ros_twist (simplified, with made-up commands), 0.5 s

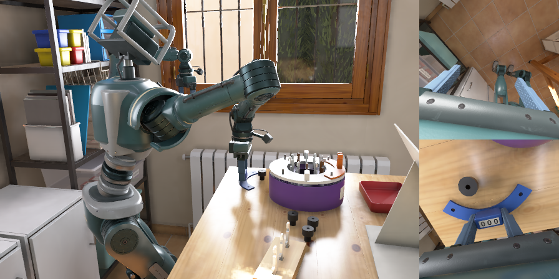R 323 -225 21, -2 -2 -100, -66 -75 2, 47. L 384 325 186, 0 0 -100, 0 -100 0, 110. Base. Camera -310 -1176 465, 46 85 -27, 88 -48 -3

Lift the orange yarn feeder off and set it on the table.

right_twist: {linear: {x: 0.001, y: -0.002, z: 0.006}, angular: {x: 0.00, y: 0.00, z: 0.00}}
right_gripper: {position: 0.064}
left_twist: {linear: {x: 0.000, y: 0.000, z: 0.000}, angular: {x: 0.00, y: 0.00, z: 0.00}}
left_gripper: {position: 0.110}
cmd_vel: {linear: {x: 0.000, y: 0.000}, angular: {z: 0.000}}
